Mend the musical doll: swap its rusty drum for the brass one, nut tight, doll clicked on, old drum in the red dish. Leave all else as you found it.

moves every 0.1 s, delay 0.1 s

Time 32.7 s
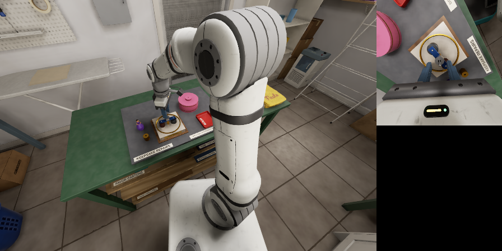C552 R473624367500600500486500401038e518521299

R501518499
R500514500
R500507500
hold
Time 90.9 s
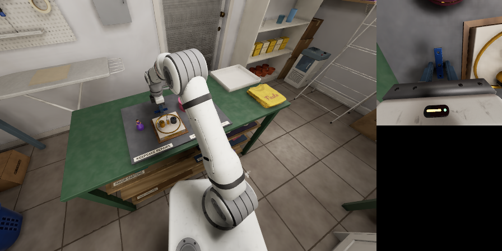C552 R457647400500600500541500409029e500544330

hold
hold
hold
R500496500500500500494
R500490499
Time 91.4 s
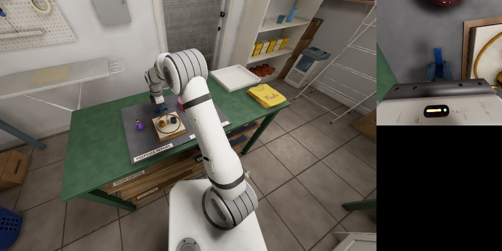C552 R457647400500600500541500409018e500544330

R502480494
R507471484500499500500
R513466474
R517465466500499500500
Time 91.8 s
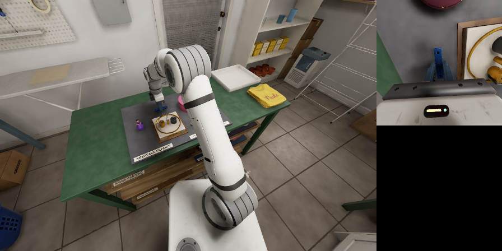C552 R459638396500600500542500409017e504537323

R518465462
R519465460499498500500
R518466461
R517468463
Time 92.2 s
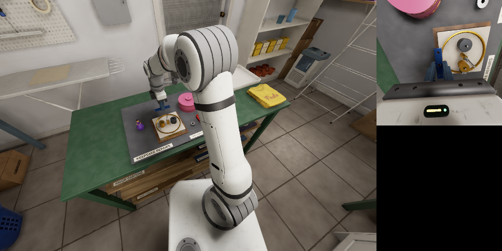C552 R467623380500600500544500410017e513525307

R515475469500499499500
R512486476
R507499485499499500500
R503509493
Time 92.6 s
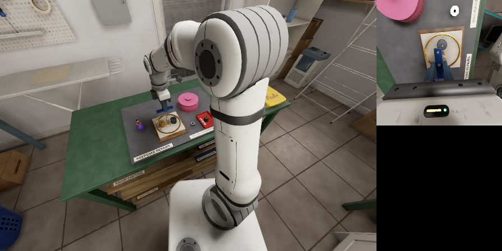C552 R472615368500600501545500410017e519520297

R501510498
R500506500
R500501500
hold
